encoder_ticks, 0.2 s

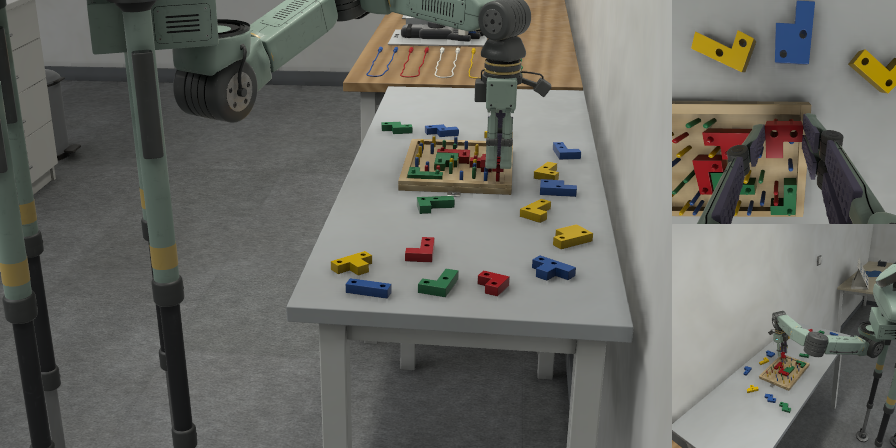R joints -41 109 91 101 71 86 -35, 721 -91 66, 0 0 -100, -39 -92 0, 42. Torso joints 570. Base. Camera 44 -1704 662, 21 90 -39, 97 -23 -2
1577,3290,3080,3193,2857,3025,1645,42,570,0,0,2048

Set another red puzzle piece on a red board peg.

1577,3285,3086,3196,2863,3019,1643,36,570,0,0,2048
